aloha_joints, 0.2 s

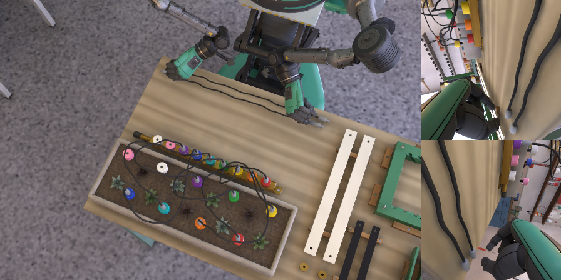R joints 119 35 -136 135 44 -109 83, 399 -255 44, 0 -82 -57, 100 1 -1, 6, tips 15 32 124, 16 62 125, 6 44 74, -10 40 66, -21 39 60. L joints 122 28 -138 135 51 -108 89, 393 242 44, 0 82 -57, -100 0 0, 6, tips 15 -32 124, 16 -63 126, 7 -43 75, -10 -40 66, -21 -39 59. Torso joints 205. Base. Camera 1035 269 1413, -31 -20 -93, -40 92 -7
[2.136, 0.484, -2.403, 2.348, 0.884, -1.878, 1.547, 0.06, 0.015, -0.032, 0.124, 0.016, -0.063, 0.126, 0.007, -0.043, 0.075, -0.010, -0.040, 0.066, -0.021, -0.039, 0.059, 2.081, 0.606, -2.365, 2.356, 0.772, -1.910, 1.441, 0.06, 0.015, 0.032, 0.124, 0.016, 0.062, 0.125, 0.006, 0.044, 0.074, -0.010, 0.040, 0.066, -0.021, 0.039, 0.060, 0.205, 0.000, 0.000, 0.000]

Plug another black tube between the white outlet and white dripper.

[2.079, 0.457, -2.421, 2.312, 0.858, -1.876, 1.584, 0.06, 0.015, -0.032, 0.124, 0.015, -0.063, 0.126, 0.007, -0.043, 0.074, -0.010, -0.041, 0.066, -0.021, -0.039, 0.059, 2.035, 0.574, -2.392, 2.325, 0.745, -1.898, 1.482, 0.06, 0.015, 0.032, 0.124, 0.016, 0.062, 0.126, 0.006, 0.044, 0.074, -0.010, 0.040, 0.066, -0.021, 0.039, 0.060, 0.205, 0.000, 0.000, 0.000]
